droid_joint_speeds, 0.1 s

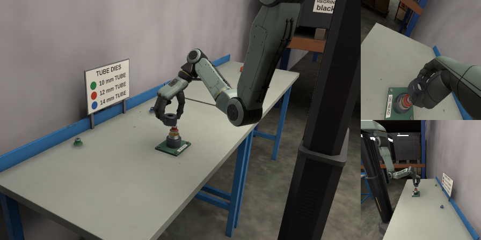R joints 34 6 108 40 -109 -76, 470 -113 154, 1 1 -100, 54 84 1, 50, tips 20 19 149, 31 89 150, 8 89 150, -13 52 68. Torso joints 828. Camera -111 955 684, 41 -82 -41, -88 -47 6

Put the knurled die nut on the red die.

[0.12, 0.04, -0.11, -0.03, -0.07, -0.20, 0.69, 0.000, 0.000, 0.000, 0.000, 0.000, 0.000, 0.000, 0.000, 0.000, 0.000, 0.000, 0.000, 0.000]
